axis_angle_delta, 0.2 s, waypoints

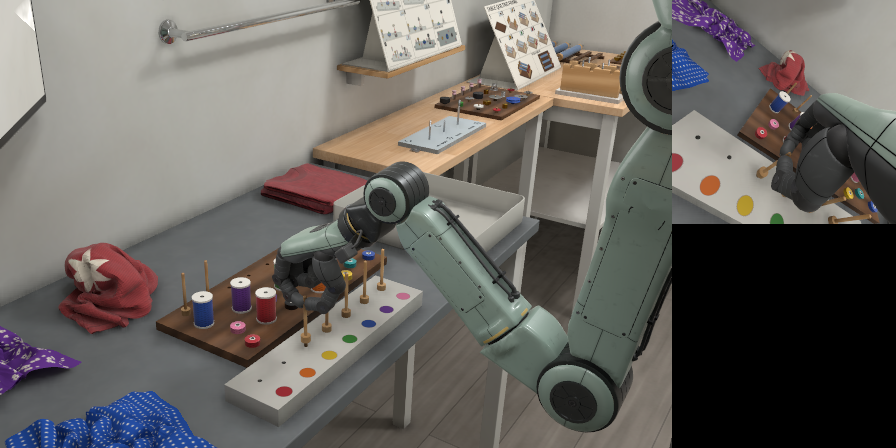R 485 242 96, 8 3 -100, 88 46 8, 0, tips 22 45 128, 25 64 130, 8 53 77, -14 51 69. Base. Camera -435 684 701, 80 -43 -41, -47 -88 1

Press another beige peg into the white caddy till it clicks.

position: 0.0 -0.1 -0.5; rotation: -0.83 0.56 0.00 0.1; gripper: 0.0; thumb: 0.4 2.2 -1.3; index: 0.5 -2.1 -1.5; middle: 0.0 0.1 -0.1; ring: 0.0 0.0 0.0
base: 0.0 0.0 0.0
